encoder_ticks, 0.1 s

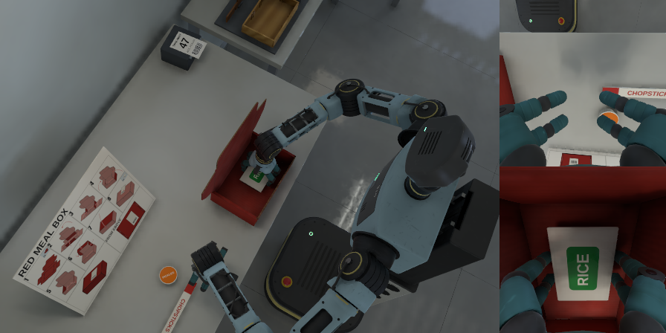R joints 52 19 -78 86 54 -86 -114, 439 -34 31, 0 0 -100, -100 3 0, 83, tips 19 -49 131, 19 50 131, -19 50 132, -19 -50 131. L joints 33 72 -47 107 76 -80 -60, 420 347 103, 0 -9 -100, -2 100 -9, 38, tips 19 27 112, 19 -27 112, -19 -27 112, -19 27 111. Torso joints 741. Base. Camera 327 604 1594, 9 -38 -92, -87 -47 11
2638,2263,1166,3028,2667,1069,754,83,19,-49,131,19,50,131,-19,50,132,-19,-50,131,2426,2867,1510,3264,2913,1135,1370,38,19,27,112,19,-27,112,-19,-27,112,-19,27,111,741,0,0,2048

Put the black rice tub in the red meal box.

2669,2277,1192,3084,2697,1009,774,91,19,-53,131,19,53,131,-19,53,132,-19,-53,131,2460,2794,1497,3144,2868,1120,1304,46,19,32,115,19,-32,116,-19,-33,116,-19,33,116,741,0,0,2048
